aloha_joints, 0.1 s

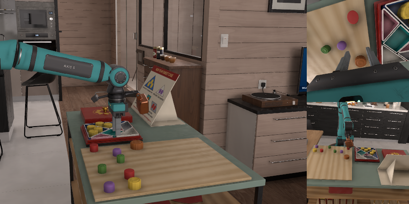R joints -22 5 99 1 76 10, 658 241 91, -1 1 -100, -20 98 1, 48. Camera 666 -1063 512, 10 97 -23, 99 -10 1
[-0.380, 0.091, 1.727, 0.010, 1.325, 0.174, 0.44]

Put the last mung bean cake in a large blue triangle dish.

[-0.250, 0.070, 1.752, 0.001, 1.322, 0.046, 0.44]
